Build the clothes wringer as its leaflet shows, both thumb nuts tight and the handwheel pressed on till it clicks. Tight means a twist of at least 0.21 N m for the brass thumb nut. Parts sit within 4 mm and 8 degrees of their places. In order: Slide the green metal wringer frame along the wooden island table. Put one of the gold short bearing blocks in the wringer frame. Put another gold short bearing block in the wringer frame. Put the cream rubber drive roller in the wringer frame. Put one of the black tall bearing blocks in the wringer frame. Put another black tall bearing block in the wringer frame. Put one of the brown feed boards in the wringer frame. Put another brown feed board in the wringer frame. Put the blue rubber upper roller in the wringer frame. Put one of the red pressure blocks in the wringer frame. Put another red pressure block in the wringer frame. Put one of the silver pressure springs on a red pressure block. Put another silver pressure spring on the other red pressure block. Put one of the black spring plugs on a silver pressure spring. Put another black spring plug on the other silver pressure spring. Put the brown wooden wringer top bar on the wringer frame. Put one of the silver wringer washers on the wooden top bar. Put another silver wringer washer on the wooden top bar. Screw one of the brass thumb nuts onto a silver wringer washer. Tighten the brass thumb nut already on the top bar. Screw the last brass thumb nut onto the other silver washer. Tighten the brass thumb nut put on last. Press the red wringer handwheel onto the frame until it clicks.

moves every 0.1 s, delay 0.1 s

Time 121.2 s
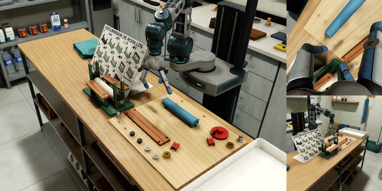C534 R513679538499600500418499443060t500460657i624500638m500539658r376500638e546589597

R553518470
R549519472
R539523478499497499500
R525523486
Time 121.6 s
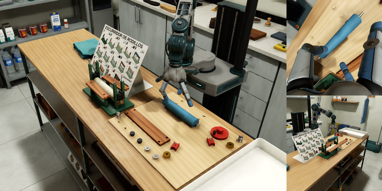C534 R535687525499600501418500443060t500460657i624500638m500539658r376500638e550590588

R511518494499498500500
R503512498
R500506500
hold
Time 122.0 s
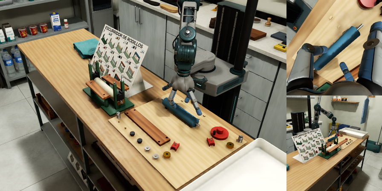C534 R542695521499600500419499441060t500460657i624500638m500539658r376500638e551590581

hold
hold
hold
R500509501501499499500
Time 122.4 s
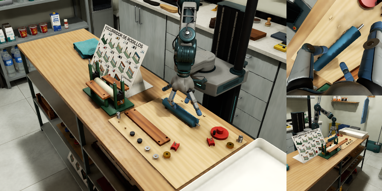C534 R542695521499600500419499441060t500460657i624500638m500539658r376500638e551590581

R500518501
R499521501
R500519501
R500515501
